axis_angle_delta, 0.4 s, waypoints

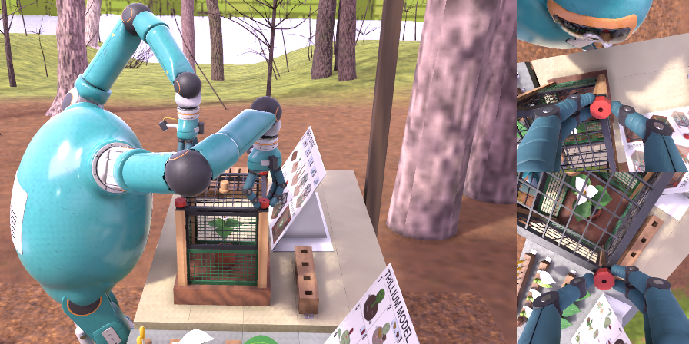R 329 -391 302, 0 0 -100, 100 9 0, 22, tips 0 -20 145, 12 20 146, -12 20 146. L 244 -106 301, -1 0 -100, 64 77 0, 21, tips 0 18 145, 12 -19 146, -12 -21 147. Base. Camera -313 -1575 974, 43 81 -40, 89 -46 2

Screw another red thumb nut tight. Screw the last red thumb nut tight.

right position: 0.1 0.1 0.0; rotation: 0.00 0.00 -1.00 29.8; gripper: 0.5; thumb: 0.0 1.5 -0.6; index: 0.0 -1.2 -0.4; middle: 0.0 -1.2 -0.3
left position: 0.1 -0.1 0.1; rotation: -0.01 0.01 -1.00 31.4; gripper: 0.5; thumb: 0.0 -1.3 -0.5; index: 0.0 1.2 -0.4; middle: 0.0 1.4 -0.4
